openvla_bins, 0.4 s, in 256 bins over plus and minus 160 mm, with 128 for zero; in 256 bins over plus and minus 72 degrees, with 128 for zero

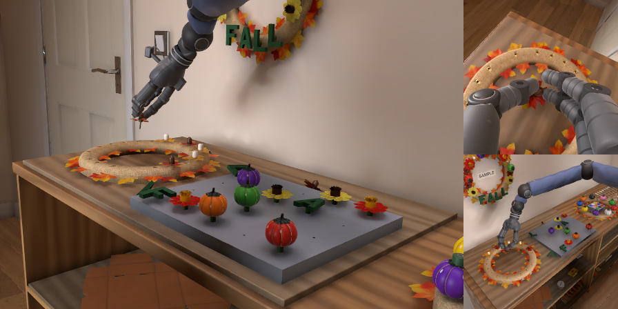R -242 -119 1334, -60 64 47, 39 -27 88, 4, tips 0 -14 176, 15 11 177, -15 13 178. Camera 372, 3 -97 -24

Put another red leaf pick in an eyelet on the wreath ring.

72 131 190 146 114 127 0 128 128 128 128 128 128 128 128 128
